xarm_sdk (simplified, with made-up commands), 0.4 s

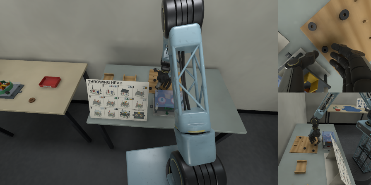R 694 -80 885, -1 0 -100, 59 -81 -1, 37, tips 0 -31 176, 30 29 178, 0 29 178, -30 29 178. Base. Camera 15 194 1714, 61 -8 -79, -12 -99 0
arm.set_servo_cartesian([694.0, -79.6, 884.6, -179.7, 0.2, 36.4])
arm.set_gripper_position(206)
arm.move_thumb(0.0, -31.4, 175.9)
arm.move_index(30.3, 29.0, 178.2)
arm.move_middle(0.0, 28.9, 177.7)
arm.move_ring(-30.3, 29.0, 177.7)
base.move(0.0, 0.0, 0.0)

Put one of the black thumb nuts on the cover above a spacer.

arm.set_servo_cartesian([693.6, -79.2, 873.2, -179.8, 0.1, 36.4])
arm.set_gripper_position(211)
arm.move_thumb(0.0, -31.8, 176.2)
arm.move_index(30.3, 29.2, 177.7)
arm.move_middle(0.0, 29.3, 177.8)
arm.move_ring(-30.3, 29.4, 177.8)
